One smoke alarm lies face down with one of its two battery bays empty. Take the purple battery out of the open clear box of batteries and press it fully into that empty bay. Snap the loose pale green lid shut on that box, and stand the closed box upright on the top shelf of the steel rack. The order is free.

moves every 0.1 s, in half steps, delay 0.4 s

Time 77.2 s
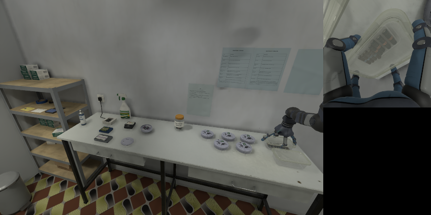C523 R704661459504599513529486595107t500443647i596501642m500566649r406502642e680582389

E616465
E636459
E642457
E636459
E617465
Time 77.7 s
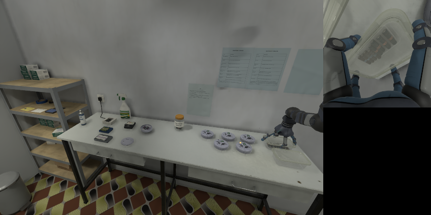C523 R704661459504599513529486595107t500443647i596501642m500566649r406502642e680582389

E586474
E551485
hold
hold
hold
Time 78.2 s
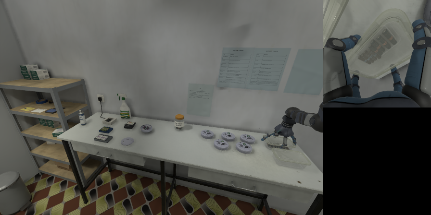C523 R704661459504599513529486595107t500443647i596501642m500566649r406502642e680582390

hold
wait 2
R499486502
R499474502
R501468503
R502462501498500499500
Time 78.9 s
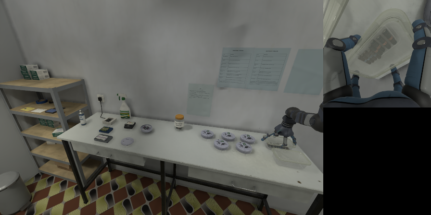C523 R704661459504599513529486595107t500443647i596501642m500566649r406502642e680582390

R503450507
R499440512
R491438521
R476444529502502501500
R452450547503504502500
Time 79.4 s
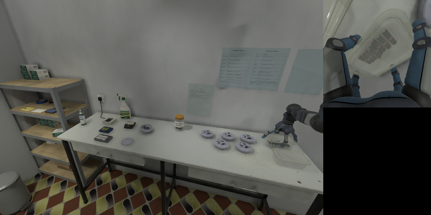C523 R704655459504599513529486595107t500443647i596501642m500566649r406502642e679582389

R431456557502504504500
R422460563502504504500
R417462563502502504500
R415458559502500504500
R412456552502496504500
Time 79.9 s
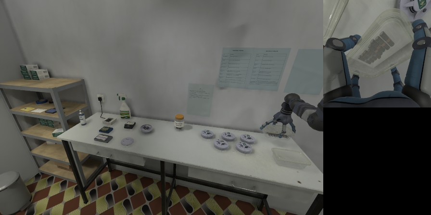C523 R699639466504599514531486594107t500443647i596501642m500566649r406502642e679581393

R412454545501488503500
R410452538501484503500
R407450534502482501500
R407452532502480501500
R408452533502478501500
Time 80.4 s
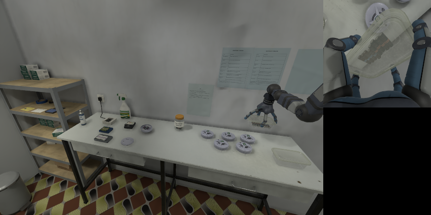C523 R676628482501599516532485594107t500443647i596501642m500566649r406502642e674577406

R407450532502478501500
R408446530500480500500
R408444526500480500500
R410442524500482500500
R411440518499482502500
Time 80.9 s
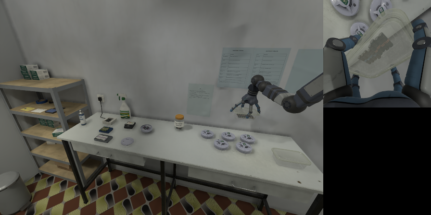C523 R651615492497599517515484598107t500443647i596501642m500566649r406502642e664570418

R412436516499484502500
R413434512500484500500
R414430510500484500500
R413430507498484499500
R417428502498486499500
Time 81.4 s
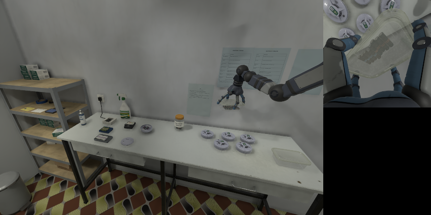C523 R625600499494599516497484599107t500443647i596501642m500566649r406502642e651558429

R421424496499486502500
R426422489499486502500
R429420484498486499500
R434420480498488499500
R441424480500488500500
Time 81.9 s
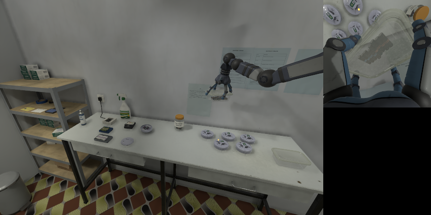C523 R602581501493599514483485597107t500443647i596501642m500566649r406502642e637540436

R455440482500490500500
R469458489500494500500
R484478494
hold
hold
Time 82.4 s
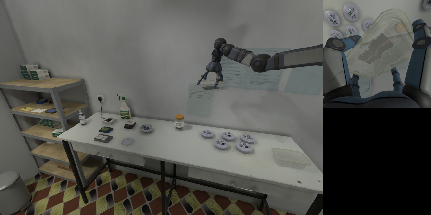C523 R583560496491599512470486595107t500443647i596501642m500566649r406502642e625521438

hold
B500501500
B500503500
B500507500
B500510500
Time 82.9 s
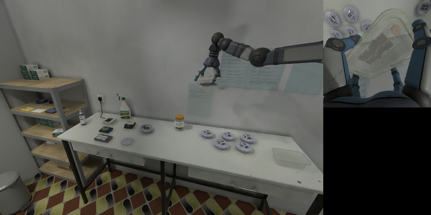C523 R579555494491599511468486594107t500443647i596501642m500566649r406502642e622516437

B500514500
B500517500
B500521500
B501524500
B501527500
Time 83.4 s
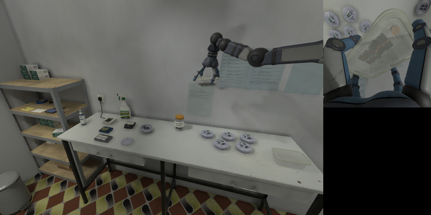C523 R576555495491599511468486594107t500443647i596501642m500566649r406502642e620516438

B500530500
B500533500
B500536500
B501539500
B501542500
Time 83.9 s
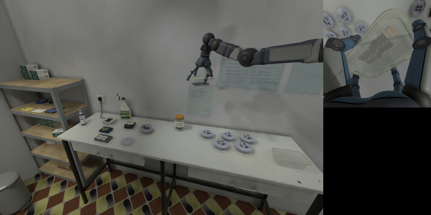C523 R565555499491599511468486594107t500443647i596501642m500566649r406502642e608516442

B500545500
B500548500
B501551500
B501553500
B500555500
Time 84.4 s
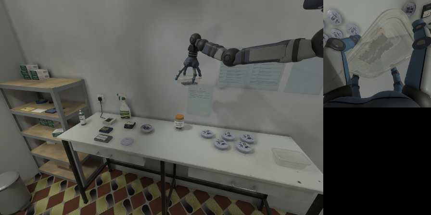C523 R545555505491599511468486594107t500443647i596501642m500566649r406502642e589516448

B500558500
B501560500
B501562500
B501564500
B501566501
